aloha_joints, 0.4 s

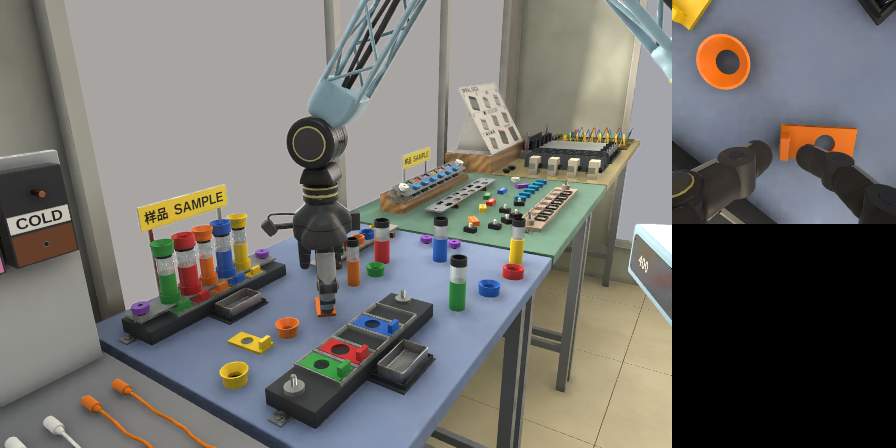R joints 13 34 6 113 -6 33 65, 656 -90 42, 0 0 -100, 36 -93 0, 19, tips 0 -22 176, 30 125 157, 0 20 178, -30 125 157. Torso joints 503. Base. Camera 428 648 426, 25 -92 -31, -97 -25 -4
[0.230, 0.597, 0.099, 1.974, -0.106, 0.572, 1.143, 0.12, 0.000, -0.022, 0.176, 0.030, 0.125, 0.157, 0.000, 0.020, 0.178, -0.030, 0.125, 0.157, 0.503, 0.000, 0.000, 0.000]

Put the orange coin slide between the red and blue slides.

[0.239, 0.623, 0.110, 1.974, -0.126, 0.546, 1.160, 0.03, 0.000, -0.014, 0.176, 0.030, 0.125, 0.157, 0.000, 0.012, 0.178, -0.030, 0.124, 0.158, 0.504, 0.000, 0.000, 0.000]
